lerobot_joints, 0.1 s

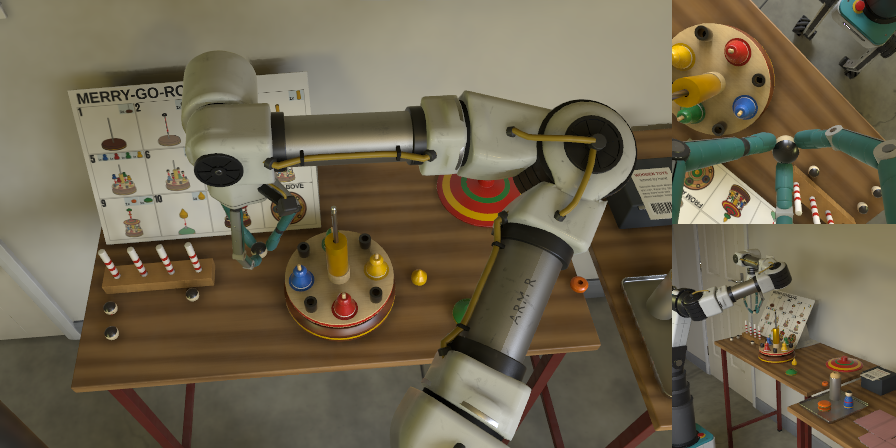R joints 122 43 -88 127 116 -94 -13, 461 -98 248, 1 0 -100, -14 99 0, 18, tips 0 -14 199, 14 8 199, -13 8 199. Torso joints 263. Base. Camera -40 -152 979, 58 -7 -81, -18 -98 -4
{"j1.pos": 121.7, "j2.pos": 42.7, "j3.pos": -88.1, "j4.pos": 126.5, "j5.pos": 115.5, "j6.pos": -94.0, "j7.pos": -13.1, "grip.pos": 10, "thumb_x.pos": 0.0, "thumb_y.pos": -14.1, "thumb_z.pos": 198.6, "index_x.pos": 14.4, "index_y.pos": 8.2, "index_z.pos": 199.0, "middle_x.pos": -13.4, "middle_y.pos": 8.1, "middle_z.pos": 199.4, "t1.pos": 262.9, "forward.pos": 0.0, "left.pos": 0.0, "turn_left.pos": 0.0}

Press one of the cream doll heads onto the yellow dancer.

{"j1.pos": 124.2, "j2.pos": 51.0, "j3.pos": -87.7, "j4.pos": 124.7, "j5.pos": 117.6, "j6.pos": -99.5, "j7.pos": -21.9, "grip.pos": 2, "thumb_x.pos": 0.0, "thumb_y.pos": -2.8, "thumb_z.pos": 194.8, "index_x.pos": -1.9, "index_y.pos": -1.3, "index_z.pos": 192.7, "middle_x.pos": 3.4, "middle_y.pos": -1.6, "middle_z.pos": 192.7, "t1.pos": 261.9, "forward.pos": -0.1, "left.pos": 0.0, "turn_left.pos": 0.0}
